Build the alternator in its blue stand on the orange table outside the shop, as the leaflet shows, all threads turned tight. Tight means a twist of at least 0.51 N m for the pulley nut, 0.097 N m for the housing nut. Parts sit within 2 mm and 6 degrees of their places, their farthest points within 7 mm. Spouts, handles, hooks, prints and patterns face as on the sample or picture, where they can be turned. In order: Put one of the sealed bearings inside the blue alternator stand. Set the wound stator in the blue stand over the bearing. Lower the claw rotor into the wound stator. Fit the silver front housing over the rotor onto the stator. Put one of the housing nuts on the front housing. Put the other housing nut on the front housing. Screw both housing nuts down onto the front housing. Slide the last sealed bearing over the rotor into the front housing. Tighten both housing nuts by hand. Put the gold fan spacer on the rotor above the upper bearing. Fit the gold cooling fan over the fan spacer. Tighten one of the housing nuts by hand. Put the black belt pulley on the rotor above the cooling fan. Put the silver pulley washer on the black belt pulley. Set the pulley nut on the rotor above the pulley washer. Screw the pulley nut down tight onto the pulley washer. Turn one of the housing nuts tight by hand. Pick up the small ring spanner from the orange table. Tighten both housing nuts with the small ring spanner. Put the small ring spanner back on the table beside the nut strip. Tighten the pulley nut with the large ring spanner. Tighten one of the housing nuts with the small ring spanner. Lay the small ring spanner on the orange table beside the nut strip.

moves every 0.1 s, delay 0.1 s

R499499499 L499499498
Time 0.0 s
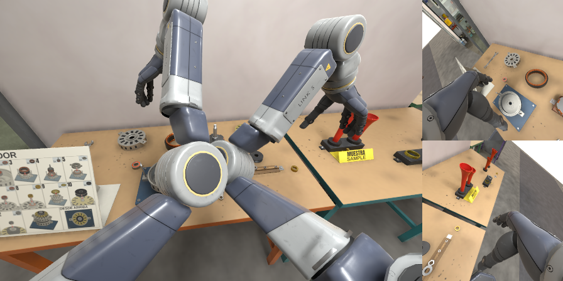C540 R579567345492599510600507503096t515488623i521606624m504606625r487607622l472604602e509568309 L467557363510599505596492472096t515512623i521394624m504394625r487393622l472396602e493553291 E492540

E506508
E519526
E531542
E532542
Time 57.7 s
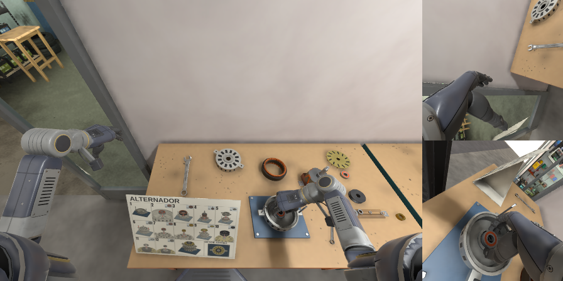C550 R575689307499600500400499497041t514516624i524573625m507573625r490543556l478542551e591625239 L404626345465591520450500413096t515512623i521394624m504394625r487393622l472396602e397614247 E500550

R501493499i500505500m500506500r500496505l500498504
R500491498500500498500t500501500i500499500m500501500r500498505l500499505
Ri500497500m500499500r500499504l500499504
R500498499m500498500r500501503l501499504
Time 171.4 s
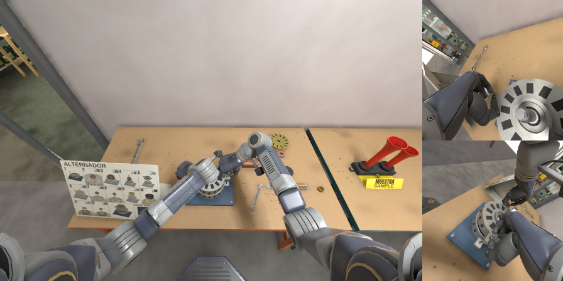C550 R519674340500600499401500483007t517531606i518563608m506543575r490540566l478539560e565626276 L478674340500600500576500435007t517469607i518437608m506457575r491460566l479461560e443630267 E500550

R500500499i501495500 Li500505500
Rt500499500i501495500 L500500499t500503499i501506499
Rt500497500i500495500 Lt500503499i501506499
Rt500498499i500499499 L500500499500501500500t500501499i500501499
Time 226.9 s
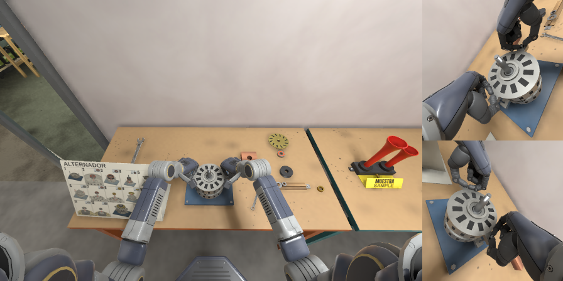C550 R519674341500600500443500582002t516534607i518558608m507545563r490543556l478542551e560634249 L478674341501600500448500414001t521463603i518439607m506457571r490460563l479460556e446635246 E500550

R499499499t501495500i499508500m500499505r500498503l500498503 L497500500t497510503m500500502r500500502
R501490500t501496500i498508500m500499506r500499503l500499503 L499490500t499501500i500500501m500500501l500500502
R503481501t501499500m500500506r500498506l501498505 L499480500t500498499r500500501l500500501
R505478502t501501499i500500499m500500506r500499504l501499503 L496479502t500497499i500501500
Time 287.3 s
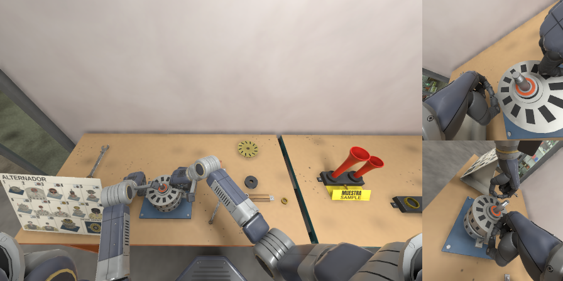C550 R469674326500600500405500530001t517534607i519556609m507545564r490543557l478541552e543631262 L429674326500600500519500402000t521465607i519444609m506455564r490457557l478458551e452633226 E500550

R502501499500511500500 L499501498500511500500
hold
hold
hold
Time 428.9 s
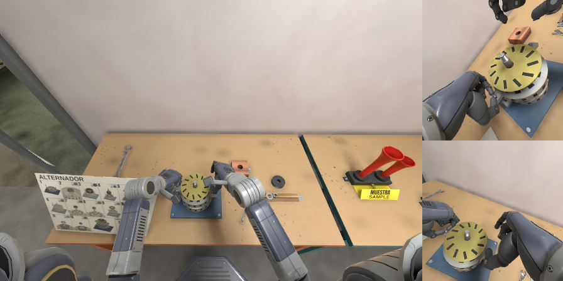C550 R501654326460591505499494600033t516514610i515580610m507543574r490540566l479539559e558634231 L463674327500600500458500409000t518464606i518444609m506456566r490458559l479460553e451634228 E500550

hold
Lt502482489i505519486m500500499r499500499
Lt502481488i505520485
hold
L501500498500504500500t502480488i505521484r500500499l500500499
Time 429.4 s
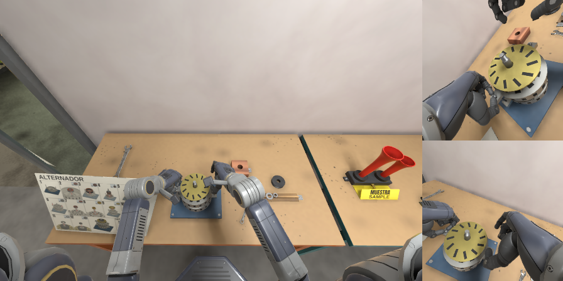C550 R501654326460591505499494600033t516514610i515580610m507543574r490540566l479539559e557634231 L463674327500600500458500409000t518464606i518444609m506456564r490458558l478459553e451634228 E500550

L502500498500511500500
L502500498500513500500t501479486i505522482m500499499r500499499
L502500498500509500500
L501500498
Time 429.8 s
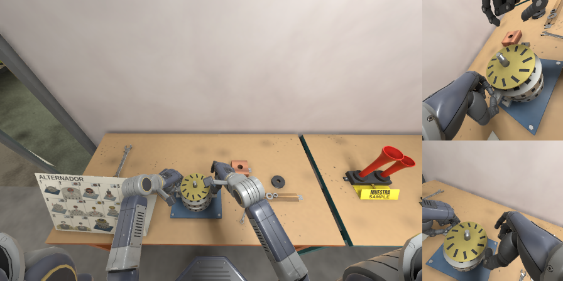C550 R501654326460591505499494600033t516514610i515580610m507543574r490540566l479539559e557634231 L463674327500600500446500416000t518464606i518443609m506455564r490457557l478459552e450634230 E500550

hold
hold
hold
hold
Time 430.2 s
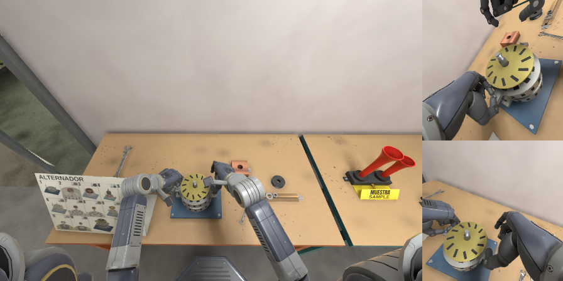C550 R501654326460591505499494600033t516514610i515580610m507543574r490540566l479539559e557634231 L463674327500600500445500416000t518464606i518443609m506455564r490457557l478459552e450634231 E500550

L501500498499506500500
L501500498499511500500
L501500498500509500500
Li506523481m500500499r500500499l500500499
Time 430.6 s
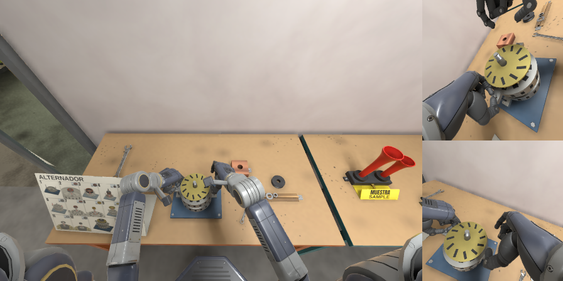C550 R501654326460591505499494600033t516514610i515580610m507543574r490540566l479539559e557634231 L463674327500600499438500422000t518464607i518443609m506455563r490457557l478459552e450634233 E500550

hold
hold
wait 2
L501501497500505500500
L501501497500509500500
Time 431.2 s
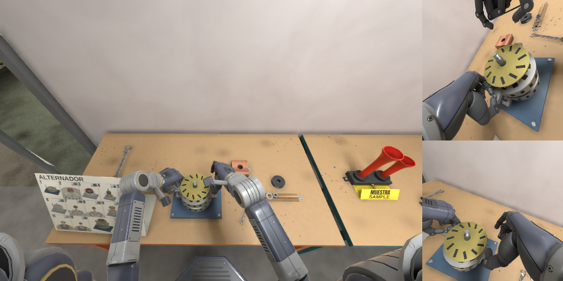C550 R501654326460591505499494600033t516514610i515580610m507543574r490540566l479539559e557634231 L463674327500600500437500423000t518464607i518443609m506455563r490457556l478459551e450634233 E500550

L501501497500507500500
hold
hold
hold
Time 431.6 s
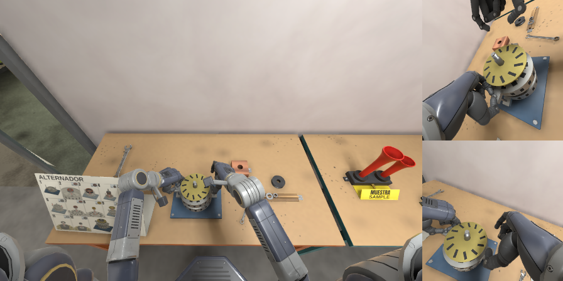C550 R501654326460591505499494600033t516514610i515580610m507543574r490540566l479539559e557634231 L463674327500600500431500428000t519464607i518443609m506455563r490457556l478459551e450635235 E500550

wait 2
L501501496499490500500
L501500496499480500500
L501500497500485500500
L501500497
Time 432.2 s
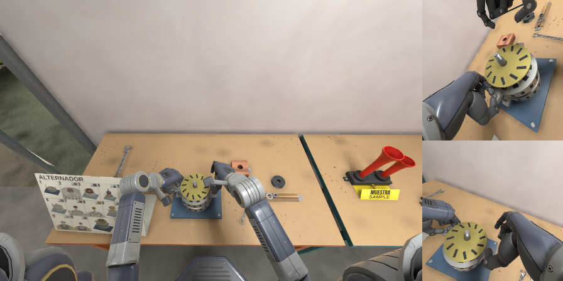C550 R501654326460591505499494600033t516514610i515580610m507543574r490540566l479539559e557634231 L463674327500600499442500418000t517464607i518444609m506455563r490457556l478459551e450634232 E500550

hold
L501500498500500501500
hold
hold
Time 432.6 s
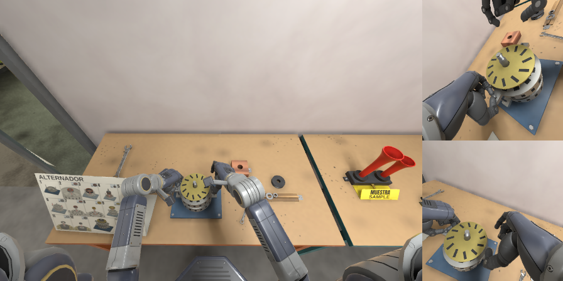C550 R501654326460591505499494600033t516514610i515580610m507543574r490540566l479539559e557634231 L463674327500600500447500415000t517464607i518444609m506455563r490457556l478459551e450634231 E500550

hold
L500499499500500500500
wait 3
L501500498t503482489i505520484
L501500497500501500500t501492496i502509494
Lt500501500i500499500
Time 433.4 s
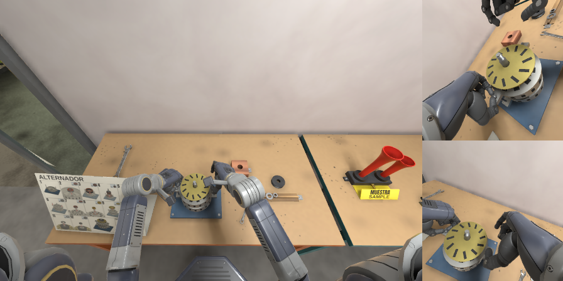C550 R501654326460591505499494600033t516514610i515580610m507543574r490540566l479539559e557634232 L463674327500600500447500415000t517464607i518444609m506455563r490457556l478459551e450634231 E500550

Lt500502500i500498500
Lt500504500i500497500
Lt500505500i499496500
L500500499i499494499m500501504r500501504l501501503
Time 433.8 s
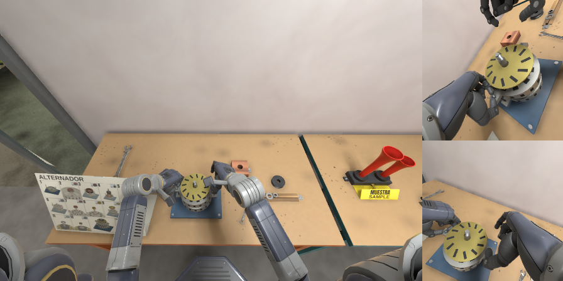C550 R501653326460591505499494600033t516514610i515580610m507543574r490540566l479539559e557634232 L463674327500600499446499416004t517467606i518441609m506455563r490457556l478459551e450634231 E500550

Lm500502507
Lt501501500i500498499m500502507r500503504l501502506
Lt501500500m500500506r500501505l500501504
Li500501500m500500505r500501505l500500502
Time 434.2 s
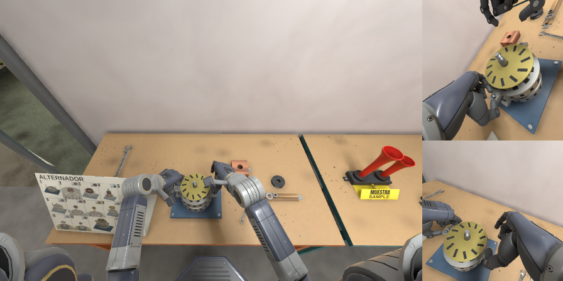C550 R501654326460591505499494600033t516514610i515580610m507543574r490540566l479539559e557634232 L463674327500600499446499416008t517469606i518436608m506457570r490460561l478461556e450634231 E500550

Lr500500504l500500502
L500499499500497500500
L500500499500482500500
L500500498501469500500r500500501l501500501
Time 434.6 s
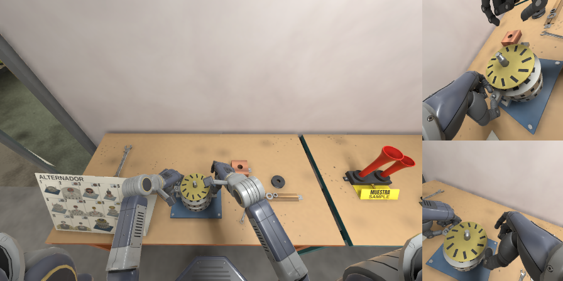C550 R501654326460591505499494600033t516514610i515580610m507543574r490540566l479539559e557634232 L463674327500600499451499413007t517469606i518437608m506457574r490460565l478461558e450634230 E500550

L501498498501477500500l501500501
L501498499501491500500
hold
hold
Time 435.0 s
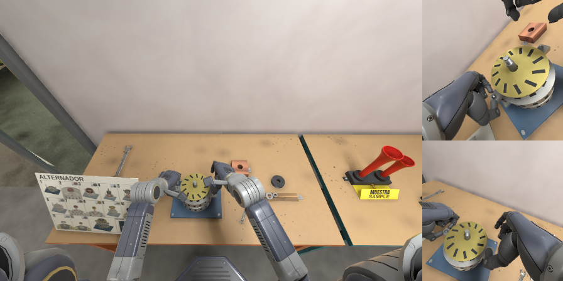C550 R501653326460591505499494600033t516514610i515580610m507543574r490540566l479539559e557634232 L463674327500600500476500403007t518469606i518437608m506457574r490460566l479461559e450633226 E500550

hold
hold
Lt500495500i501505500
hold
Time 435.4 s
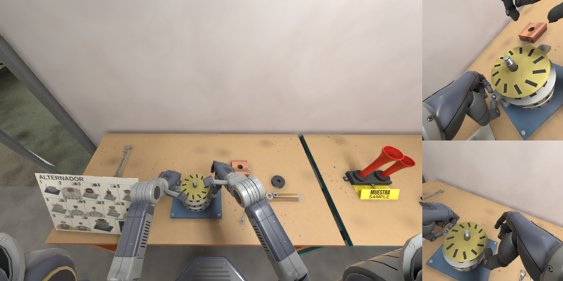C550 R501654326460591505499494600033t516514610i515580610m507543574r490540566l479539559e557634232 L463674327500600500476500403007t518469606i518437608m506457574r490460566l479461559e450633225 E500550

Li501505500
Li500505500
Lt500499500i500505500
Lt500501500i500501500
Lt501499498i501503498r500500499
